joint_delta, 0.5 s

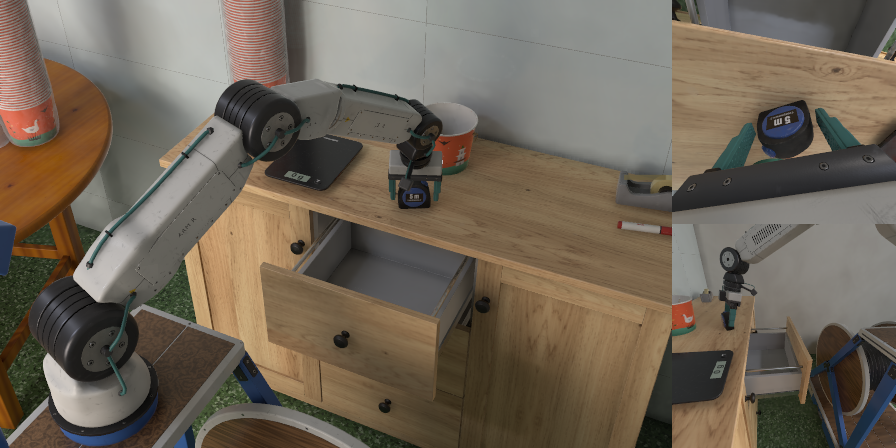R joints 110 55 66 13 49 -49, -6 -802 836, 9 -23 -97, 93 37 0, 84. Camera -562 594 1948, 37 -69 -62, -89 -45 -3

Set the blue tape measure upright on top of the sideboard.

R500484499497516504517
